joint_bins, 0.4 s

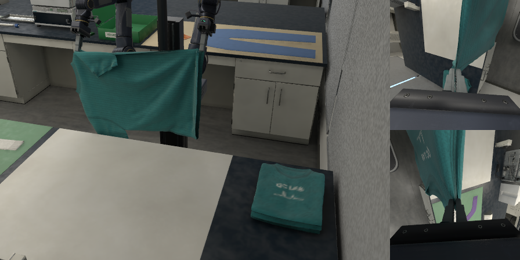R joints 21 -29 11 112 -6 60 -104, 335 -311 449, 56 1 -83, 83 0 56, 4. L joints 27 -28 17 99 -3 70 -106, 338 312 515, 57 0 -82, -82 1 -57, 2. Torso joints 572. Base. Camera 1945 711 1128, -82 -22 -53, -26 97 0

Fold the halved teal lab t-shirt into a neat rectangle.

128 128 128 130 128 126 128 0 128 128 128 130 128 126 128 4 128 128 128 128
